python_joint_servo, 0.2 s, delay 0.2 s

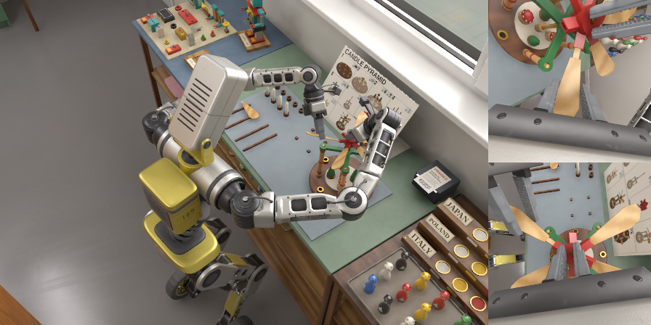R joints 93 45 -74 69 117 -91 -59, 536 -210 285, 3 58 -82, 100 -4 0, 13. L joints 94 -1 -74 56 114 -85 25, 467 -134 281, -23 -53 -81, -49 -66 57, 36. Torso joints 356. Base. Camera -423 -808 1508, 39 49 -78, 75 -66 -4
right.servo_j([1.626, 0.793, -1.285, 1.212, 2.035, -1.585, -1.025])
right.gripper.move(0.013)
left.servo_j([1.641, -0.018, -1.290, 0.972, 1.983, -1.485, 0.439])
left.gripper.move(0.036)
torso.move(0.356)
base.move(0.000, 0.000, 0.000)

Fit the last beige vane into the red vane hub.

right.servo_j([1.623, 0.791, -1.288, 1.210, 2.034, -1.585, -1.027])
left.servo_j([1.589, 0.129, -1.335, 1.313, 1.830, -1.174, 0.633])
left.gripper.move(0.026)
